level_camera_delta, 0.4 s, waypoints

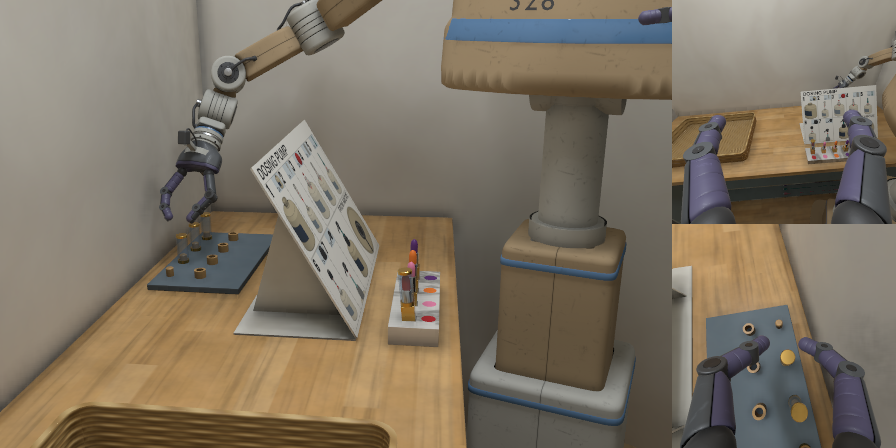R -298 383 1270, -25 74 -62, -93 0 37, 31, tips 0 -24 146, 0 24 147. L 367 25 813, -97 15 17, 18 3 98, 126, tips 0 75 146, 0 -74 147. Base. Camera 1354, 0 30 95, 100 1 0

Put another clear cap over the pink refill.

R496524512501501500501t500500500i500500500 L500500500500500500500 B500500501
